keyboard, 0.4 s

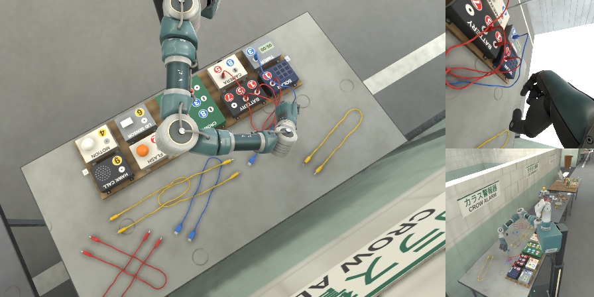R 249 1034 369, 57 80 19, -27 -4 96, 16, tips 17 25 107, 17 68 108, 6 44 74, -10 40 66, -22 39 60. Base. Camera 1187, 0 97 24, 100 0 0

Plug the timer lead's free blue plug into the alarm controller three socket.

> a46 f20 s50 k8 q17 j15
